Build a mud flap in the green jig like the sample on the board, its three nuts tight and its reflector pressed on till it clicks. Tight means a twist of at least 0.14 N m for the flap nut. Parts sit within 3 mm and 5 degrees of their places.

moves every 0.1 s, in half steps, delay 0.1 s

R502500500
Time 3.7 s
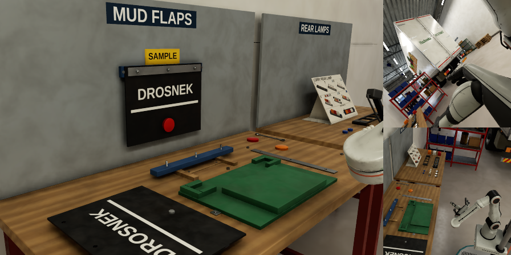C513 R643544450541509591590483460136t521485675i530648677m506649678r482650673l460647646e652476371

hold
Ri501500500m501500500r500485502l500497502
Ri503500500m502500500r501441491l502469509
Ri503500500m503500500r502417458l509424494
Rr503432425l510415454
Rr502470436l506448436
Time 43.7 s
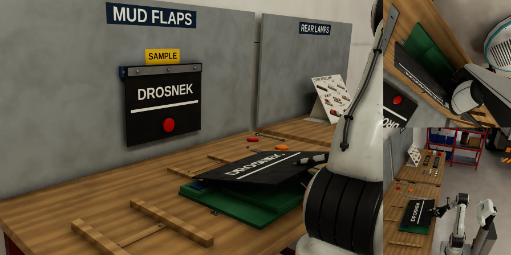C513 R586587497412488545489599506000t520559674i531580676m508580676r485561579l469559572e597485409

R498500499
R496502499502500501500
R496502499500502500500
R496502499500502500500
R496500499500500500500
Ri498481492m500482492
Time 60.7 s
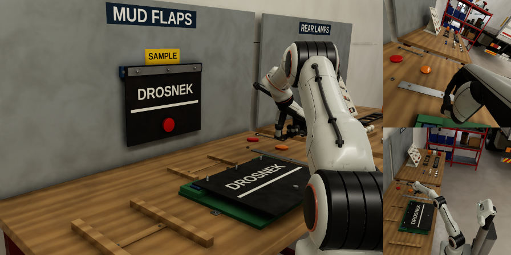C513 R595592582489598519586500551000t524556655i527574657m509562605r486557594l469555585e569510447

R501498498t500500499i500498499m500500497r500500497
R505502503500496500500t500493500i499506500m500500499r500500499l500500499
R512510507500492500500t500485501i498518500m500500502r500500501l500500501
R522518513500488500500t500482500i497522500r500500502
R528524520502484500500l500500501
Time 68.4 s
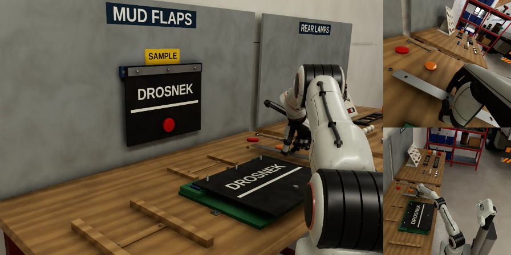C513 R605609590485598516573500568013t524541656i525585657m509564589r486561580l469559573e577522453

hold
R501490498
R499484496
R497474495
R491462490500502500500
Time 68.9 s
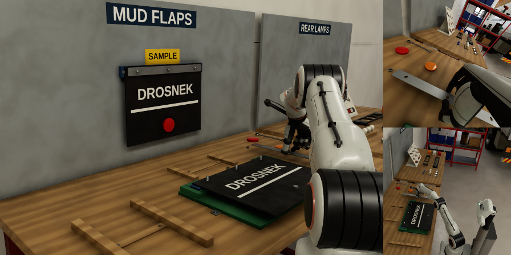C513 R605608590485598516573500568013t524541656i525585657m509564589r486561580l469559573e577522453

R483450482500508500500
R470442470500516500500
R455440460500528500500
R445446452500536500500
R440454447498542499500
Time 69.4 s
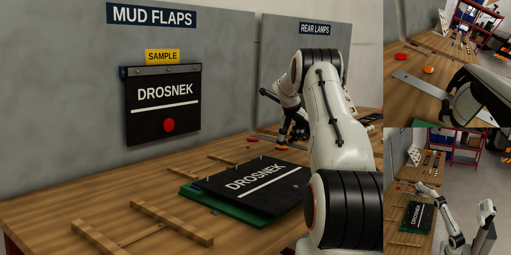C513 R598596585487597519581500558013t524541656i525585657m509564589r486561580l469559573e572512448

R439464445498544499500
R437472443500546500500
R437478443498546500500
R437482445498544500500
R435488446498544500500
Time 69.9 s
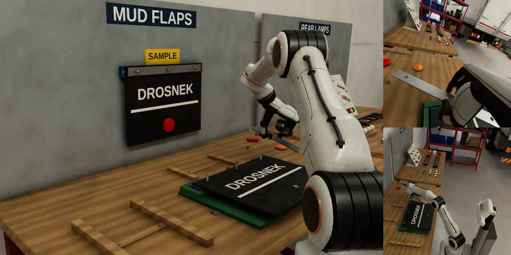C513 R583587571496597524598499521013t524541656i525585657m509564589r486561580l469559572e560504442

R437492445498544500500
R437494445498546500500
R437498445498546500500
R438502447499546502500
R437506445499546502500
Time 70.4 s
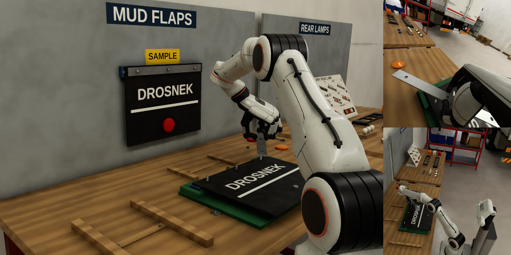C513 R566585557506597524598499480013t524541656i525585657m509564589r486561580l469559572e550506443

R438508447499546502500
R440514447499544502500
R442518450498542500500
R450522457498536500500
R460524464500530502500
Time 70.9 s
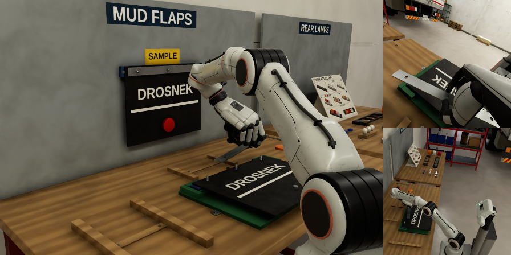C513 R550589544514597521582501442013t524541656i525585657m509564589r486561580l469559572e542515447

R473520474500520502500
R483512482498512500500
R493504489
hold
hold
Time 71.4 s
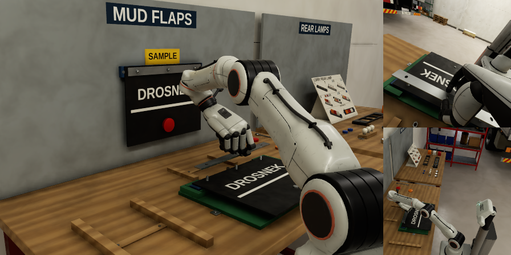C513 R543593538518597519571501429013t524541656i525585657m509564589r486561580l469559572e539520449

hold
R501496498500500502500t501518492r499501499
R501498498
R501502498
R501510496
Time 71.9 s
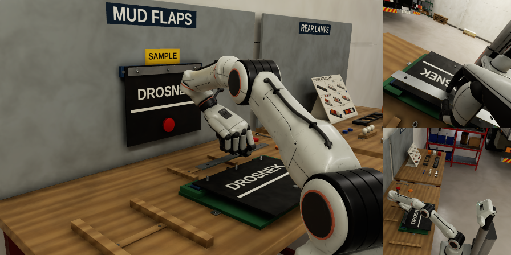C513 R544594538517597518571501430013t523541656i525586657m509564589r485561579l469559572e539520449

R503520495500500498500
R503526495
R501524496
R501514496500500500500
hold
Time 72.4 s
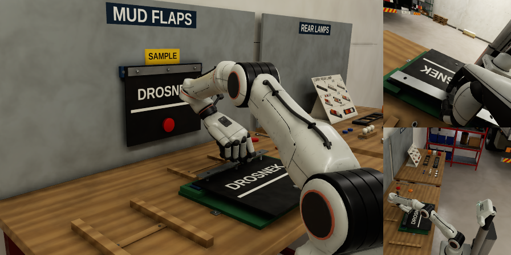C513 R544601538518597518571500430012t523541656i525586657m509564589r485561579l469559572e539521449

hold
hold
hold
R501496498500502500500
hold
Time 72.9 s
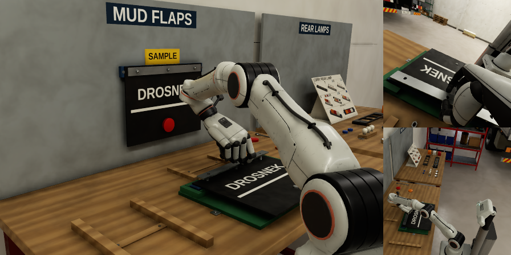C513 R544601538518597518571500429012t523541656i525586657m509564589r485561579l469559572e539521450

R501496498500504500500
R500498498
R500500498500502498500
R499500496
R499502496
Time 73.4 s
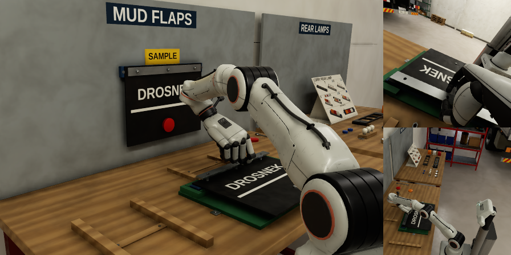C513 R544602538519597517569499428012t523541656i525586657m509564589r485561579l469559572e538524451

R501504496
R501506498
R501506498
R501504498
R499504496
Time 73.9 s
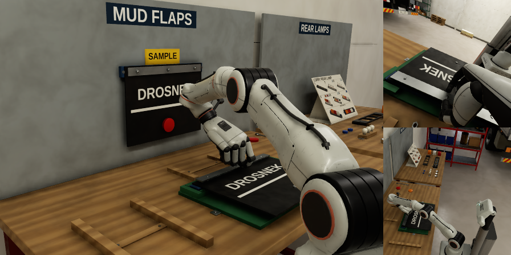C513 R544604538519597517569499428013t523541656i525586657m509564589r485561579l469559572e538525451

R500504498
hold
R501498498
hold
hold
hold
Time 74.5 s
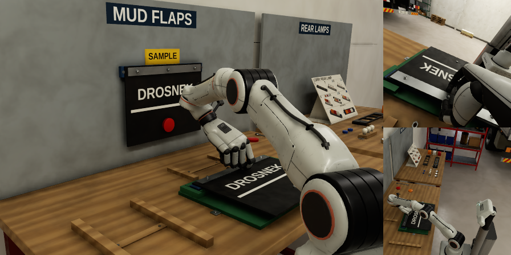C513 R544606538519597517569499428013t523541656i525586657m509564589r485561579l469559572e538525451

R499496496t502509496i502492496
Rt501500500i500499500
Rt500499500i500501500
Rt499498500i499502500
Rt499497500i499503500
R501500498t501500500i499504500m500498506r500497504l501498503
Rt501503499i500503499m500497510r501496505l500498504
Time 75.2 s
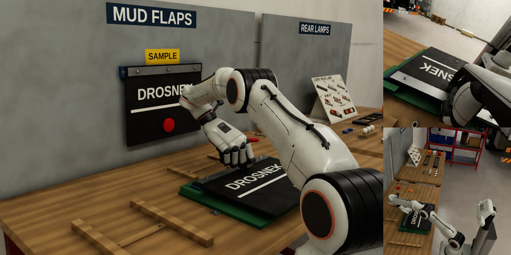C513 R544605538519597517569499428016t523539656i525589658m509564591r485560580l469559573e538525451

Rt501504499i500501499m500498511r500498509l501497508
Rm499500508r500499506l501499505
Rt501503500m499500505l501500504
R501496498r500500503l501500502
R501492498r500500503l500500502
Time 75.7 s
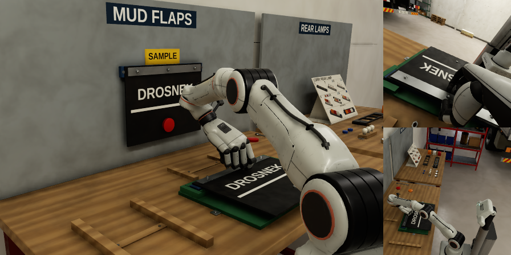C513 R544606538519597517569499428013t524542655i525590657m509561603r486557589l469556581e538525451

R501484498t501503499r500500503l500500502
R503472497l501499502
R512462499504498499500t500502499
R523454501507494496500m500501501r500500501
R537450501513488493500t500499500r500500501l500500501
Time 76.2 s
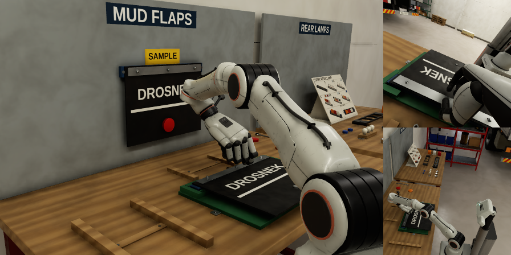C513 R546599538520596519570500429010t525544655i525590657m509561604r486557593l470555584e539522450

R552452502521480486500m500501502
R569458504524472482500m500500501
R580468507524468480500m500500501
R591478511512464483500
R596486513497462488500
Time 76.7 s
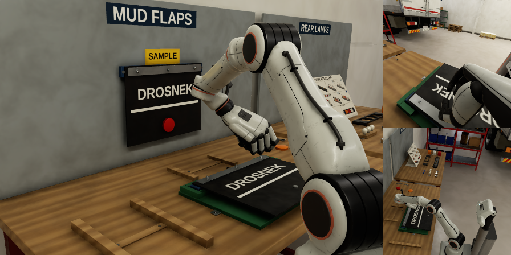C513 R564589542525588541585501447011t525544655i525590657m509562605r486557593l469555585e545501437

R599494519483462496500
R594502520470464503500
R581508519467470508500
R563512515472478511500
R544514510480484509500
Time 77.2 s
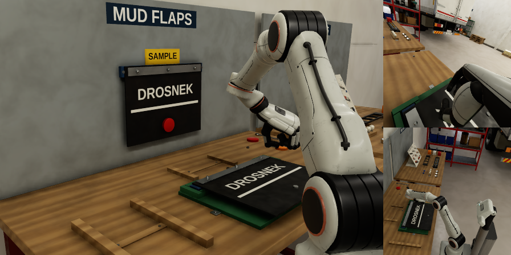C513 R586590546510595528597496478011t525544655i525590657m509562605r486557593l469555585e557495434

R526512506489490505500
R513506501
R504500499500498500500
hold
hold
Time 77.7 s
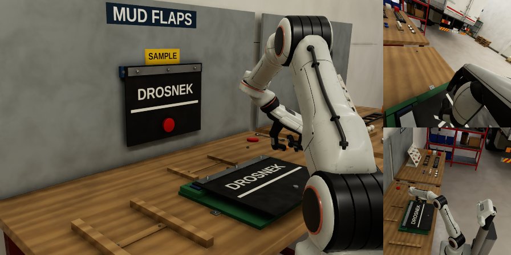C513 R591593548505598521599498485011t525544655i525590657m509562605r486557593l469555585e561497436

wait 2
B500498500
B499491500
R501498498 B498480500
B497469500
B496460501
